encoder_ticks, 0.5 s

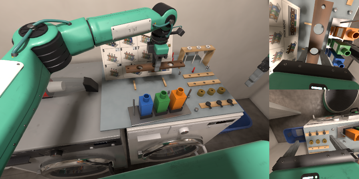R joints 28 123 -30 121 115 -77 12, 350 -537 244, 0 0 -100, 0 100 0, 110. L joints 98 -12 -91 63 -82 91 -17, 574 -207 193, 1 0 -100, -100 4 -1, 43. Torso joints 630. Base. Camera 130 -19 567, 64 -13 -76, -20 -98 0
2364,3442,1701,3429,3361,1175,2188,110,3164,1913,1010,2767,1111,3081,1852,43,630,0,0,2048

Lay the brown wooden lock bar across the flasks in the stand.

2363,3442,1701,3429,3361,1175,2188,110,3177,1947,1021,3012,1126,3065,2094,32,630,0,0,2048
